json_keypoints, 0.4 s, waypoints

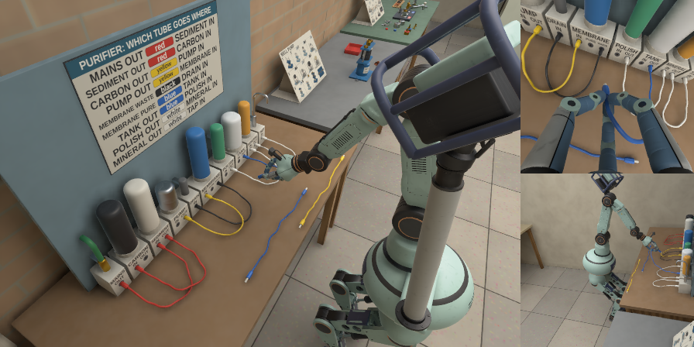R 468 -4 960, 75 0 -66, -13 -98 -15, 3, tips 0 -11 148, 6 6 146, -6 6 146. Base. Camera 48 754 1766, 37 -63 -68, -86 -51 0
{"arm": {"points": [377.8, -4.4, 1039.1, 469.3, 7.0, 961.4, 466.3, -15.5, 958.1], "thumb": [0.0, -11.2, 148.1], "index": [6.3, 5.9, 145.6], "middle": [-6.2, 5.8, 146.0]}, "base": [0.0, 0.0, 0.000]}

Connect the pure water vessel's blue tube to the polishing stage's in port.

{"arm": {"points": [411.0, -7.9, 985.0, 520.6, -1.8, 935.5, 514.5, -17.1, 924.1], "thumb": [0.0, -4.2, 144.9], "index": [3.6, 2.5, 143.9], "middle": [-3.7, 2.5, 144.4]}, "base": [0.1, 0.1, 0.000]}
